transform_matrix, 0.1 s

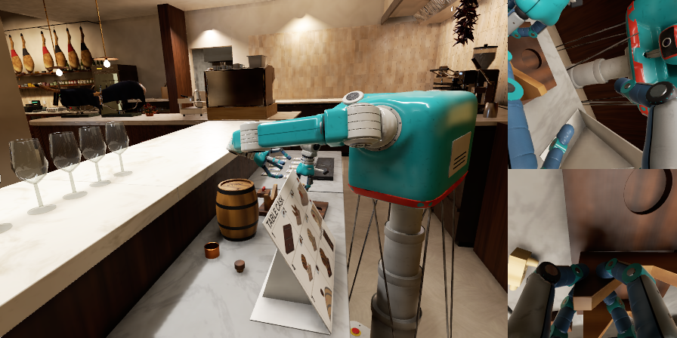R 451 -8 80, 12 13 -99, 31 94 16, 19, tips 0 -14 122, 14 0 122, 0 19 122, -18 0 122. L 425 140 226, -76 -51 -41, -9 -54 83, 64, tips 0 39 123, 96 0 109, 0 -39 123, -95 0 110. Base. Camera -328 997 555, 71 -65 -28, -68 -73 -4
right matrix: -0.944 0.310 0.116 0.451 0.324 0.938 0.127 -0.008 -0.070 0.158 -0.985 0.080; gripper: 0.019; thumb: 0.000 -0.014 0.122; index: 0.014 0.000 0.122; middle: 0.000 0.019 0.122; ring: -0.018 0.000 0.122
left matrix: 0.649 -0.090 -0.756 0.425 -0.668 -0.543 -0.508 0.140 -0.365 0.835 -0.413 0.226; gripper: 0.064; thumb: 0.000 0.039 0.123; index: 0.096 0.000 0.109; middle: 0.000 -0.039 0.123; ring: -0.095 0.000 0.110
base: 0.000 0.000 0.000

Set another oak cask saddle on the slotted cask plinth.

right matrix: -0.947 0.319 0.044 0.455 0.322 0.944 0.078 -0.005 -0.017 0.088 -0.996 0.076; gripper: 0.004; thumb: 0.000 0.012 0.104; index: -0.022 0.002 0.092; middle: 0.002 -0.018 0.093; ring: 0.021 0.002 0.089
left matrix: 0.649 -0.090 -0.756 0.425 -0.668 -0.543 -0.509 0.140 -0.365 0.835 -0.413 0.226; thumb: 0.000 0.038 0.123; ring: -0.096 0.000 0.109
